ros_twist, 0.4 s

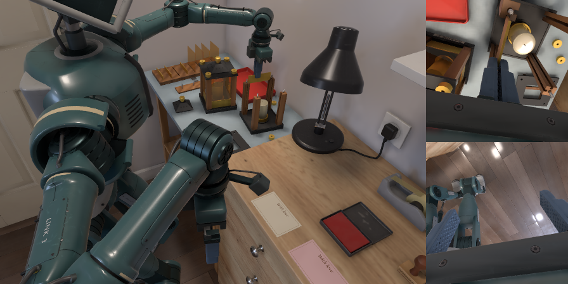R 269 -349 1075, 0 -1 -100, 0 -100 1, 110. L 537 364 972, -1 1 -100, 18 -98 -1, 2. Base. Camera 236 -692 1597, 9 74 -67, 99 -13 0

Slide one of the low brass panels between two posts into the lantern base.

right_twist: {linear: {x: 0.000, y: 0.000, z: 0.000}, angular: {x: 0.00, y: 0.00, z: 0.00}}
right_gripper: {position: 0.110}
left_twist: {linear: {x: 0.000, y: 0.001, z: -0.103}, angular: {x: 0.00, y: 0.00, z: 0.00}}
left_gripper: {position: 0.000}
cmd_vel: {linear: {x: 0.000, y: 0.000}, angular: {z: 0.000}}
